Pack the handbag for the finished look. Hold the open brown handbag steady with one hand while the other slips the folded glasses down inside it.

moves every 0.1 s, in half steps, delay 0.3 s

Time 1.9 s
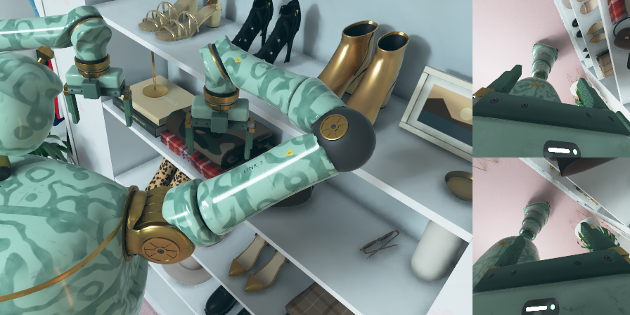C539 R500643426500600501600500496110e545589369 L433641449500600499600500498110e363597439

hold
R500502500 L499502498
R500510500e496504495 L499512498e500502496
R499524498e493514494 L500524500e499510492
R499534498e493526494 L500534500e499522492
R500542500e494532496 L500542500e499530494
R500552500e497538499 L500552500e499538498
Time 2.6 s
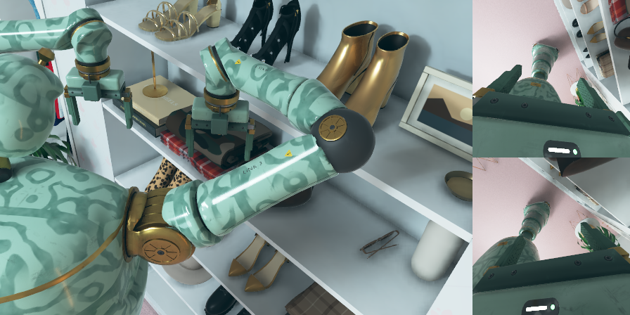C539 R501645426500600501600500497110e545589369 L433643449500600499600500498110e363597439

R500548500e499538498 L499546498e497536499
R500540500e497538499 L498540501e499534498
R499538498e497538499 L498538501e499536498
R499540498e497540499 L499542498e500538500
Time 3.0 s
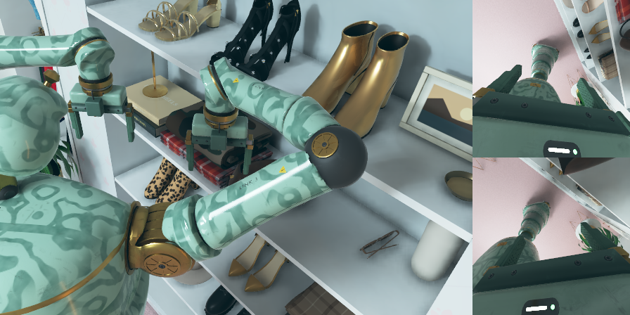C539 R501655426500600501600500497110e544596368 L433653449500600499600500498110e363604438

R499542498e498540501 L499542498e500538500
R500540500e498538501 L500538500e500536500
R500538500e498538501 L500538500e500536500
R500540500e498538501 L500540500e500536500
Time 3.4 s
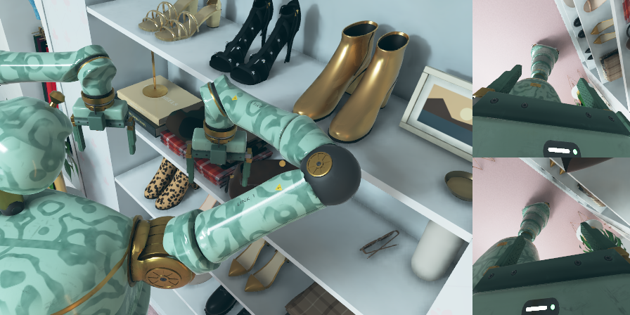C539 R500664426500600501600500496110e544604368 L433663449500600499600500498110e362612438

R499540498e498538501 L499540498e500536500
R497538499e500540500 L499540498e500536500
R498538501e500540500 L500540500e500538500
R500538500e500540500 L500538500e501538502
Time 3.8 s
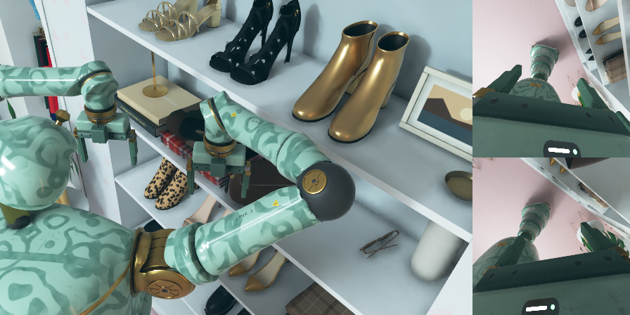C539 R501673426500600501600500496110e543613368 L433671449500600499600500498110e362620438

R500538500e500540500 L499538498e501536502
R499538498e500540500 L499538498e498534501
R499534498e499538498 L499534498e500534500
R499524498e496534495 L499522498e501528497
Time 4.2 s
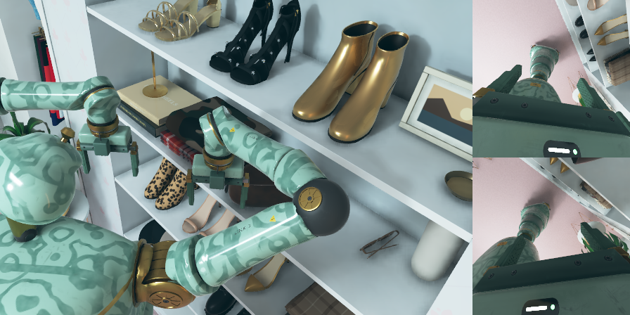C539 R500681426500600501600500497110e543622368 L433680449500600499600500498110e362628438

R499512498 L499512498e501514497
hold
hold
hold
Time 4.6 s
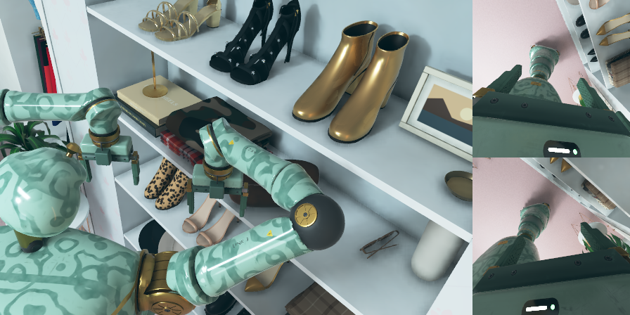C539 R500688426500600501600500497110e543630368 L433687449500600499600500498110e362635438

L500500500
R500500500500500500497
R502500499502504499500 L505502502504502498500
R506502499505510498497 L513506505506506495500
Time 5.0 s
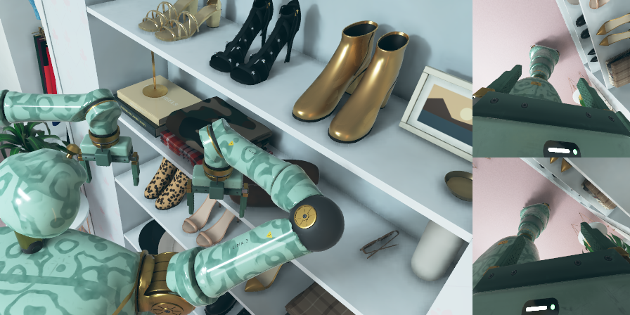C539 R500688426500600501600500496110e543630368 L433686449500600500600500498110e362635438

R516508501509518496500 L526510513513514490500
R529514502515530493497 L536514521521520484497
R554520504517538490500 L543518527528526479500
R579524506520540486497 L547520527530530475497
